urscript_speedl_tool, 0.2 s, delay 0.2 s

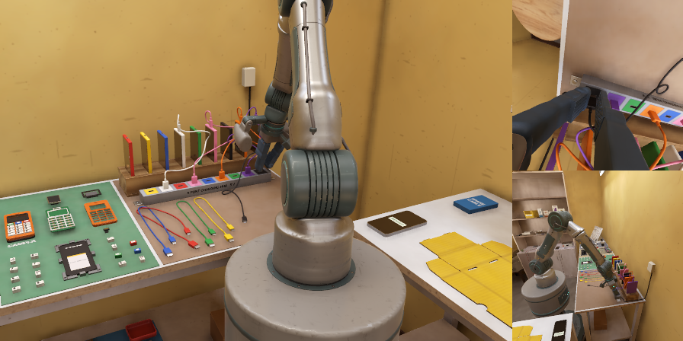R 28 566 1379, -21 94 25, -86 -5 -51, 14. Base. Camera 622, 1 39 92, 100 -3 0

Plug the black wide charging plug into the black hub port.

speedl(in_tool([0.011, -0.001, 0.031, 0.00, 0.00, 0.00]), a=5)
rq_move(254)
set_base([0.000, 0.000, 0.00])
